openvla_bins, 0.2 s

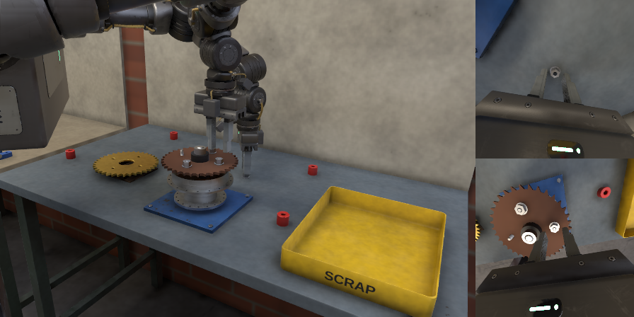R -43 -31 900, -3 93 36, 87 20 -45, 30. L 25 27 1144, -3 93 36, -9 -36 93, 30. Base. Camera 471, 3 -93 -36

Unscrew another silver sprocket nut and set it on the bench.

128 140 133 128 127 128 70 128 101 120 126 182 149 70 128 128 128
